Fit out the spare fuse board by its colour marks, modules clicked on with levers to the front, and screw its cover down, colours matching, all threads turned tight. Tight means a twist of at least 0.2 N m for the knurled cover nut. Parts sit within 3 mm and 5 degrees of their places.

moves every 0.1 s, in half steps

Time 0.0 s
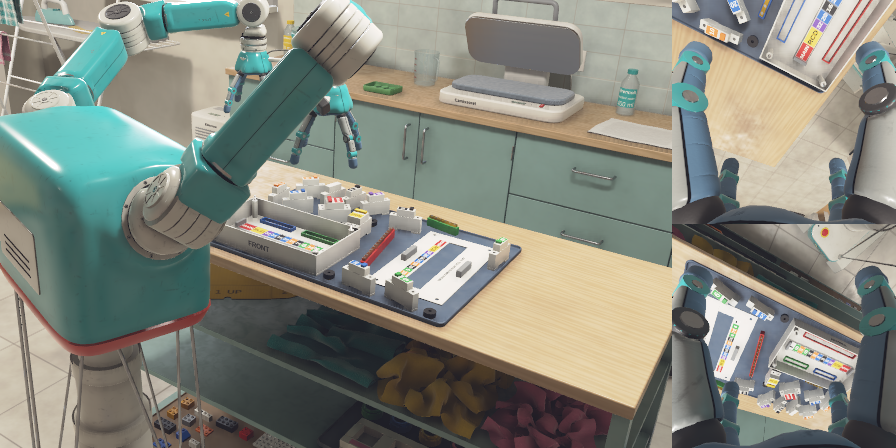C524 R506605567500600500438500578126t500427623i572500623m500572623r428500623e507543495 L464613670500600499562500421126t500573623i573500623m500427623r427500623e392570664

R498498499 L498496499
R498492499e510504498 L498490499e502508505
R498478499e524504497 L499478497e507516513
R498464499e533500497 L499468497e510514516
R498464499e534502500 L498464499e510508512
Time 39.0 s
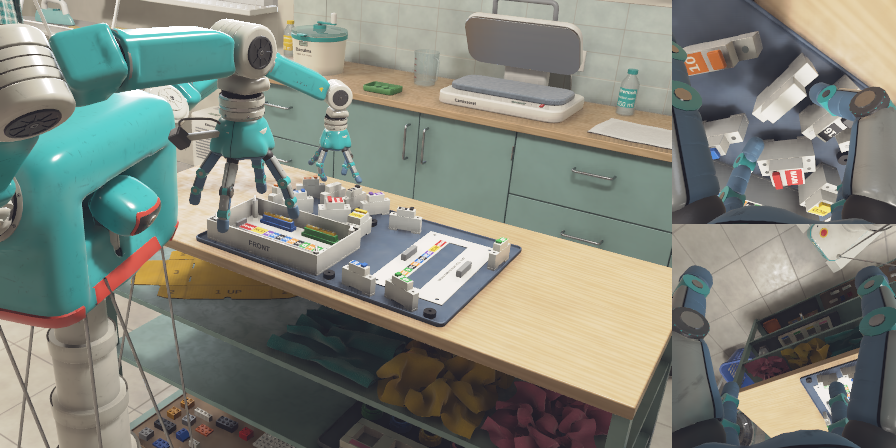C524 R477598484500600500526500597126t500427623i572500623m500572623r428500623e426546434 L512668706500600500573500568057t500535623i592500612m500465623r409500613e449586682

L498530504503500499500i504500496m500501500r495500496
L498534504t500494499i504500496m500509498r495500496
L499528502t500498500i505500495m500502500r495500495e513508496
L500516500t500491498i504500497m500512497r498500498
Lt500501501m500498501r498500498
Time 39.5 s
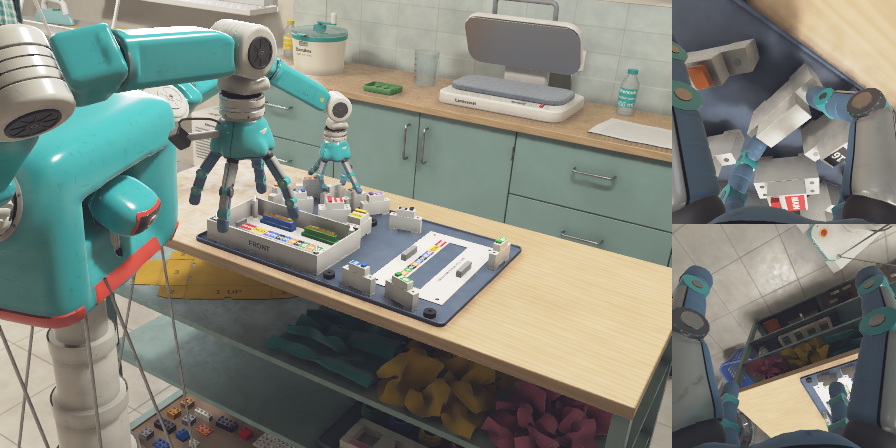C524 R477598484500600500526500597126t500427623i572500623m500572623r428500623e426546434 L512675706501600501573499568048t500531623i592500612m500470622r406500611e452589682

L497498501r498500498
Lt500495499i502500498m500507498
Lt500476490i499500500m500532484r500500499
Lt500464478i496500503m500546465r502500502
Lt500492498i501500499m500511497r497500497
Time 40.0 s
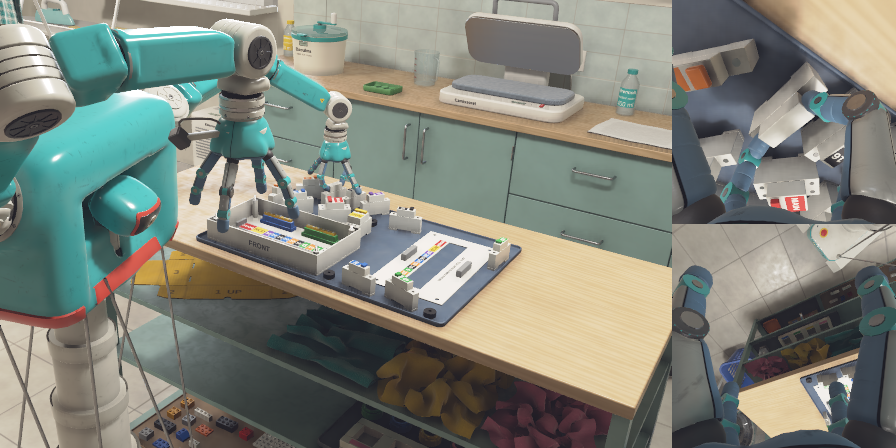C524 R477598484500600500526500597126t500427623i572500623m500572623r428500623e426546434 L512676706500600501573499568039t500527622i593500611m500475621r409500613e452589682

Lt500477489i498500502m500530483r498500498
Lt500465477i495500504m500544464r501500500
Lt500463474i495500504m500546459r505500504
Lt500463473i495500504m500547458r505500504
Lt500464474i494500504r505500504
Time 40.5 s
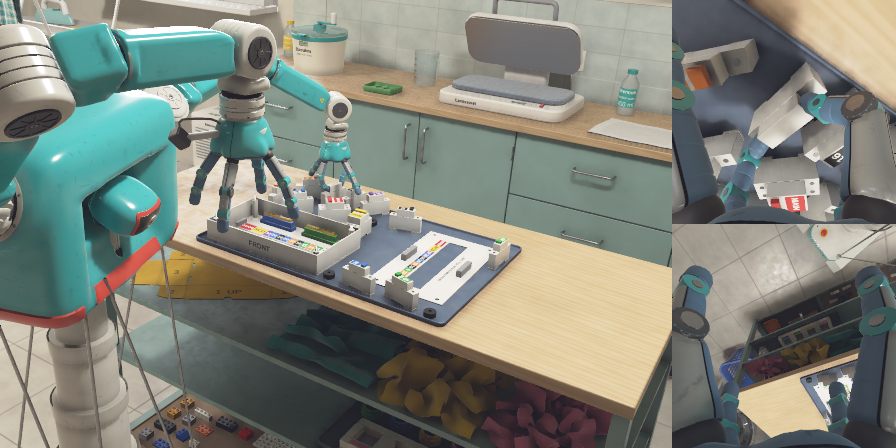C524 R477598484500600500526500597126t500427623i572500623m500572623r428500623e426546434 L512675706500600501573499568038t500525622i589500614m500474622r410500614e452589682

Lr506500504
Lt500465475i494500504r506500504
L498492499i494500503r506500504
L496468498
L497442492
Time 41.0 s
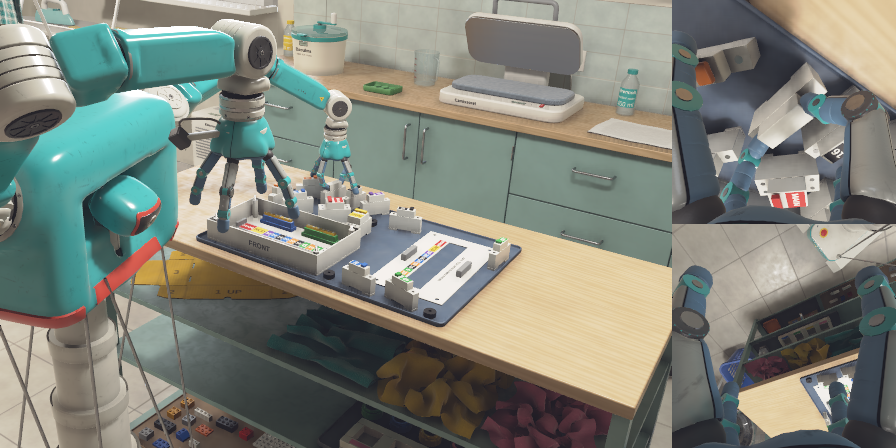C524 R477598484500600500526500597126t500427623i572500623m500572623r428500623e426546434 L512673706500600501573499568038t500525621i580500620m500474622r418500619e451587682

L496426464500498500500i496500502
L492424433500494500500
L490444407500492500500
L488466392499492502500
L489482386499492502500
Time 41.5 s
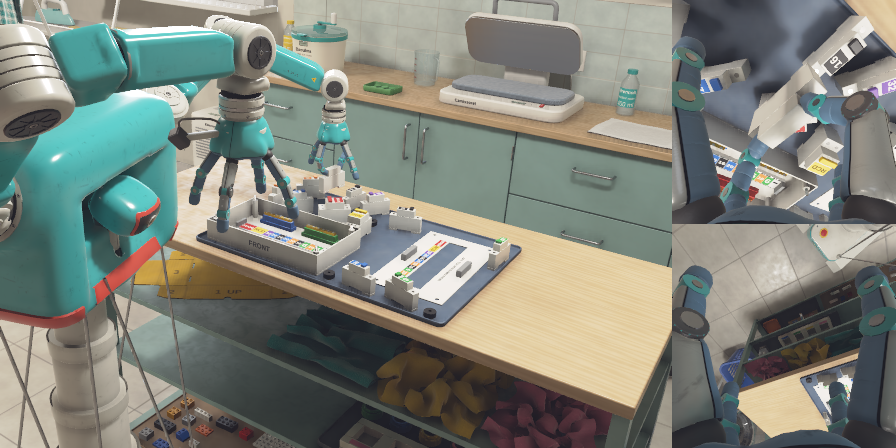C524 R477598484500600500526500597126t500427623i572500623m500572623r428500623e426546434 L510657687500600501569499572038t500525621i577500621m500474622r419500620e442578683

L490488384498490499500
L488494384498490499500
L487500385499490502500
L488504384499490502500
L490506384500490500500
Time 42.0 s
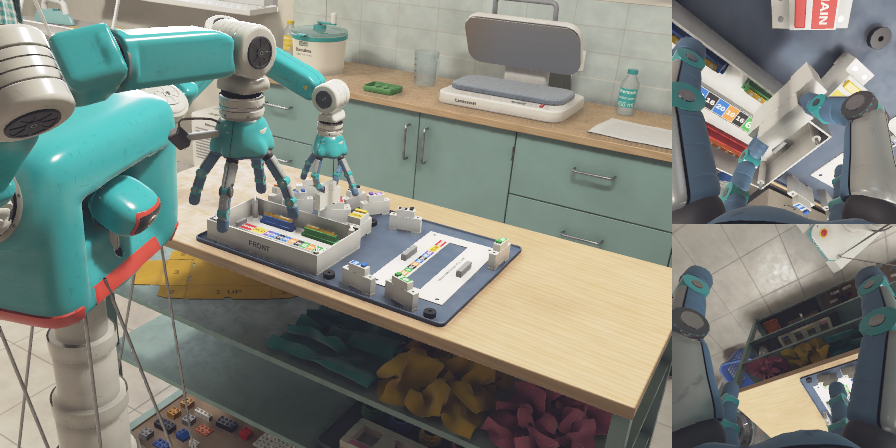C524 R477598484500600500526500597126t500427623i572500623m500572623r428500623e426546434 L508656658500600501563499577038t500525621i576500622m500474622r419500620e445579682

L490506384500490500500
L489504391500492500500
L491502412500494500500
L494502438498494499500e535510484
L496500469
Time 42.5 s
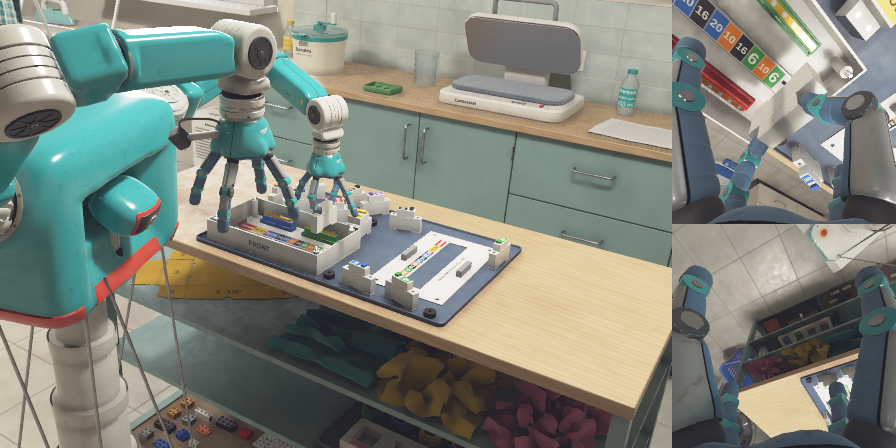C524 R477598484500600500526500597126t500427623i572500623m500572623r428500623e426546434 L506658628500600501557499582038t500525621i576500622m500474622r419500620e457584678

hold
L497498501
hold
hold
hold
L499510502498500499500
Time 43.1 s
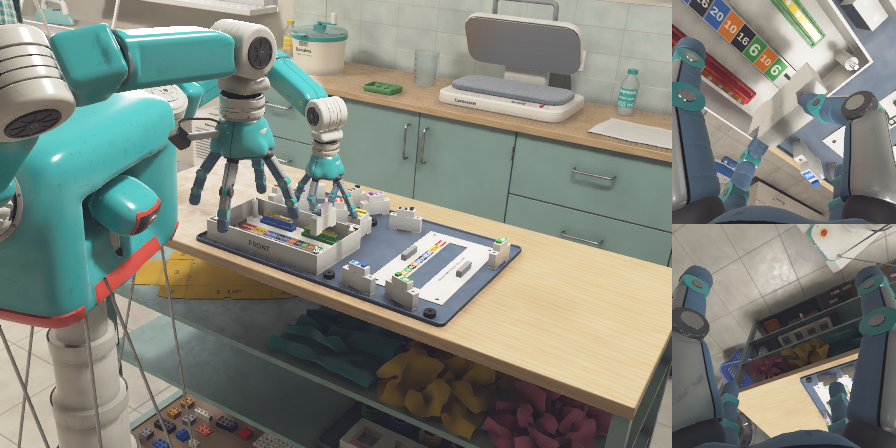C524 R477598484500600500526500597126t500427623i572500623m500572623r428500623e426546434 L506658627500600501557499582038t500525621i576500622m500474622r419500620e458584678

L500524500496502498500
L501542498
L504552497
L503546499
L500532500
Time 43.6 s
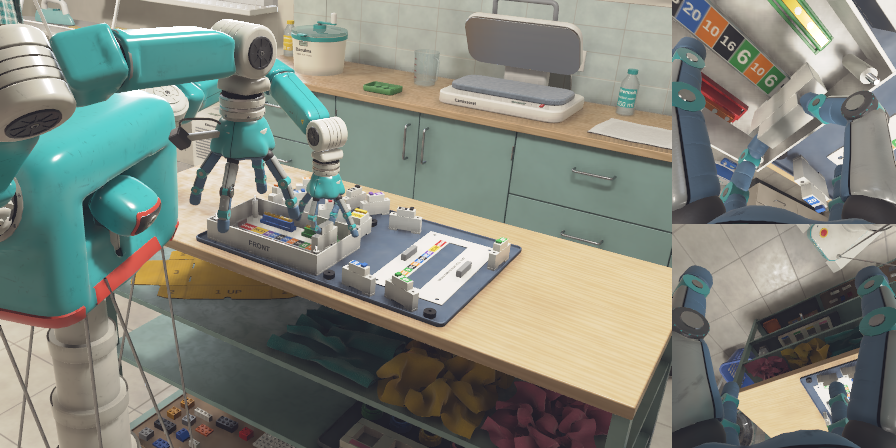C524 R477598484500600500526500597126t500427623i572500623m500572623r428500623e426546434 L506671627501600499557500582038t500525621i576500622m500474622r419500620e461589677

L498524499
L498518499
L497518501
L497522501
L497520501
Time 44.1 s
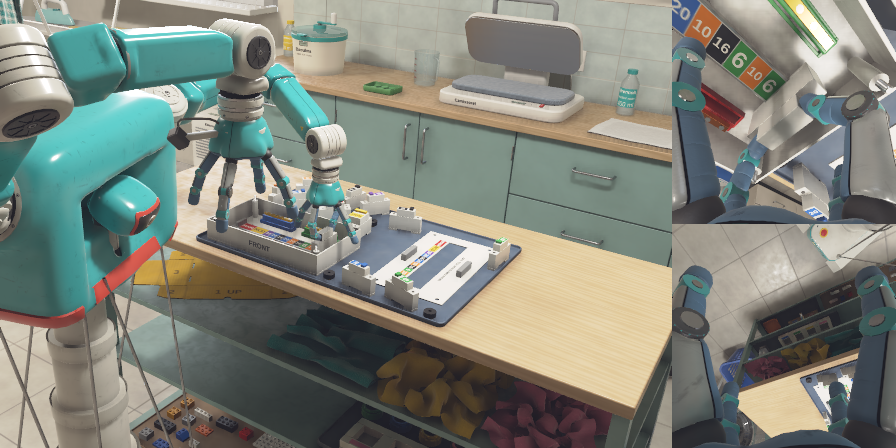C524 R476598484500600500526500597126t500427623i572500623m500572623r428500623e426546434 L506674627502600499557500582037t500525621i576500622m500474621r419500620e462591677

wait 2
L497510501
L497504501t500472483i499500500m500540473
L497500501t500489496m500517494
L497498501t500501500i501500500m500500501
L499496502t500502500i501500500m500499500
